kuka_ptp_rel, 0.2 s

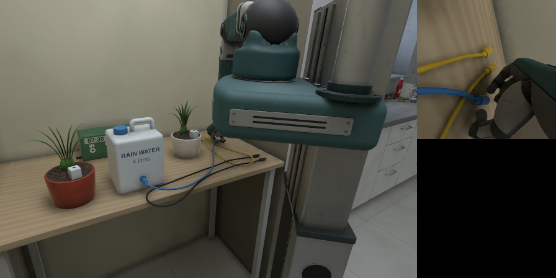R joints 74 82 80 -28 -44, 218 -614 8, -33 -38 -86, 76 -65 -1, 20, tips 17 22 106, 17 72 108, 7 44 74. Torso joints 827. Base. Camera 89 574 466, 14 -92 -35, -99 -17 4

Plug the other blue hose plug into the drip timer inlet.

PTP_REL {A1 0.02, A2 0.88, A3 -0.98, A4 0.19, A5 -0.01}
GRIP(20.9)
